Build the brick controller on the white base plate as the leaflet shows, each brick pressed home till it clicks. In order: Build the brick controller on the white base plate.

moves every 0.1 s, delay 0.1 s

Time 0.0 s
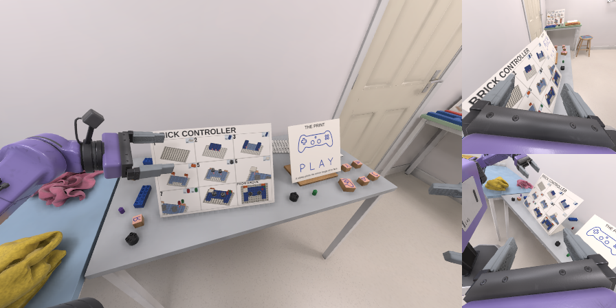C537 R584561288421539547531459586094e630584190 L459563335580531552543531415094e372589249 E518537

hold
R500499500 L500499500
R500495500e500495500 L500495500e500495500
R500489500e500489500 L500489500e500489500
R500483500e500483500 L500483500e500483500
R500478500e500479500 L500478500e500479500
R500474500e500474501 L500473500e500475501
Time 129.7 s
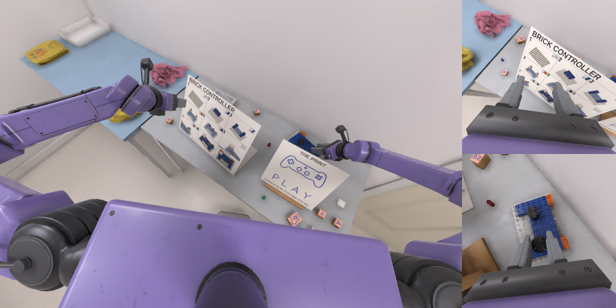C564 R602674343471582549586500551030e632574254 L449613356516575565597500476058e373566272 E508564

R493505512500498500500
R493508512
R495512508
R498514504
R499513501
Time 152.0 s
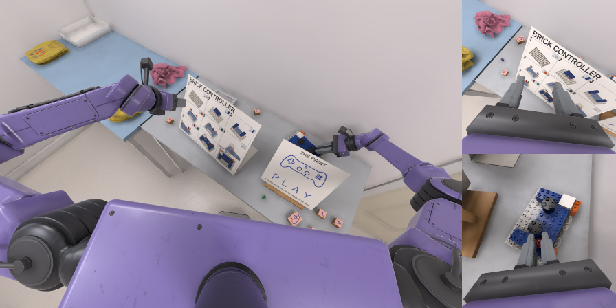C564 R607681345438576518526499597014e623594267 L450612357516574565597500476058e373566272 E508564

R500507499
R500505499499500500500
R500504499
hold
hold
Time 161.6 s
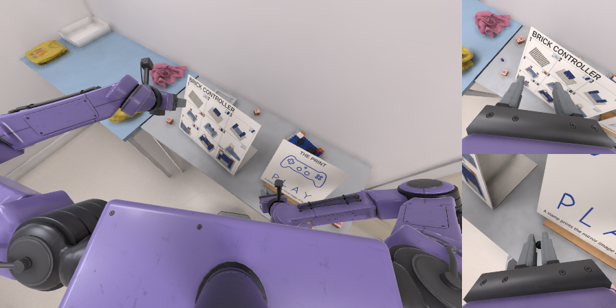C564 R538679292492583556599500515014e618599269 L449612356516574565597500476058e373566272 E508564

R499456545494519500500
R501456545494519500500
R505454541495520500500
R511451535496520500500
R519448527498520500500
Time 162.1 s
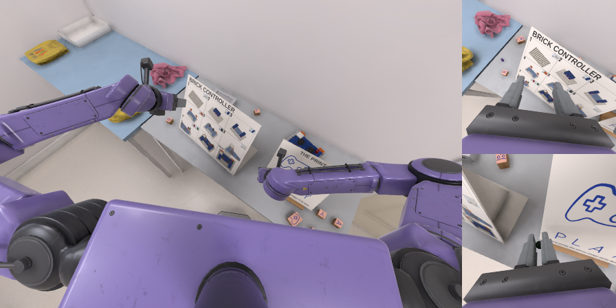C564 R538659310506587548599500487014e616589278 L449612356516575565597500476058e373566272 E508564

R527446520500520500500e510474496
R532445514501520500500e513475490
R534445512502519499500
R536447512502519499500
R538453513502520498500
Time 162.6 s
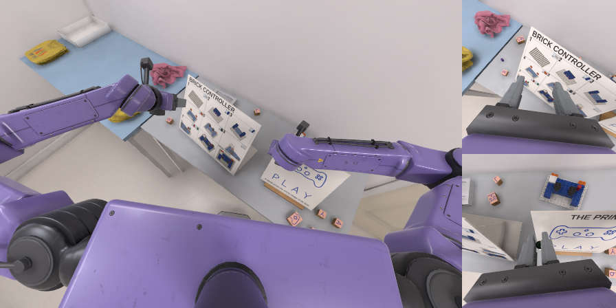C564 R549636320519588544591501459014e619578277 L449612356516575565597500476058e373566272 E508564

R544470516501521499500
R549490519501522499500
R552511522500521499500
R552525523500520499500
R551532523500518499500
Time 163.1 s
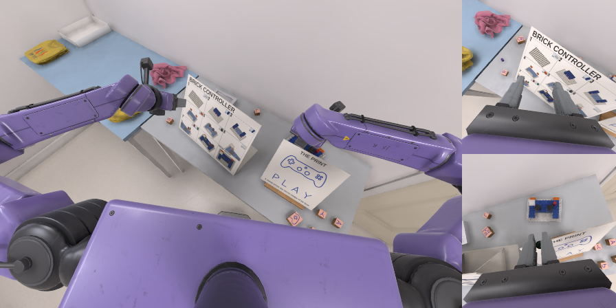C564 R568625327533587537574500433014e625572270 L449612356516575565597500476058e373566272 E508564

R550535523501518499500
R550535523501517499500
R549536522501518499500
R548539519501518499500
R545543516502519498500
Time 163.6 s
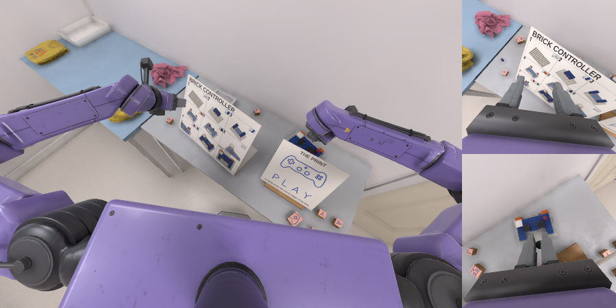C564 R590639338543587526552500415014e626577267 L449612356516575565597500476058e373566272 E508564

R540548510502520497500e493522506
R536551506502521495500e489525510
R530553502502520495500
R525551501502517495500
R517543500501511496500
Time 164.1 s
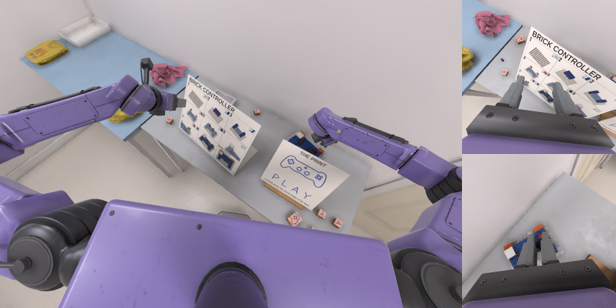C564 R607660342553584513524500403014e623586270 L449612356516575565597500476058e373566272 E508564

R509534500501506498500
R503520500
hold
R499502499500500500500
hold
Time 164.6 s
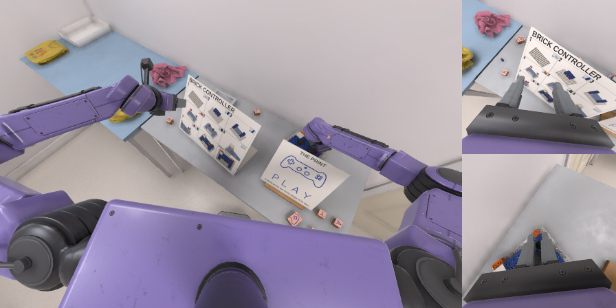C564 R612673343557582508513500401014e619592273 L449613356516575565597500476058e373566272 E508564

R500500500
hold
hold
R505500500
R510502501
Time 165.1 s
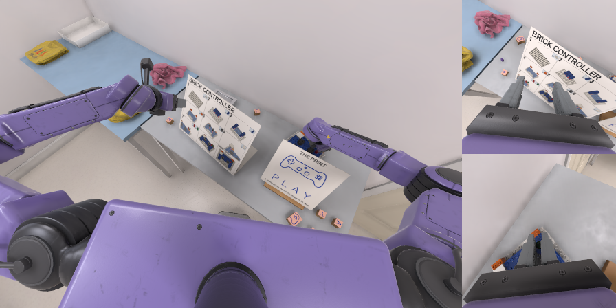C564 R612673343557582508513500401014e619592273 L449613356516575565597500476058e373566272 E508564

R515505501500500499500
R515509502
R511513501
R506515501
R501514500
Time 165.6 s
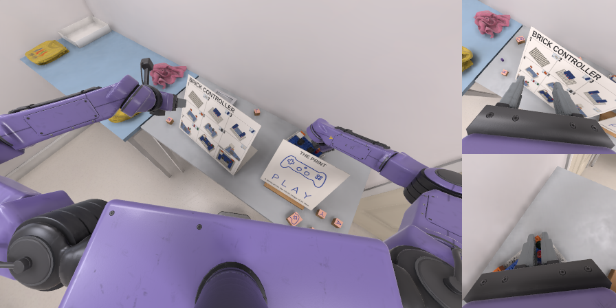C564 R617676343558581508513500401014e619593272 L449613356516575565597500476058e373566272 E508564

R500512500
R499510500
R500508500
hold
hold
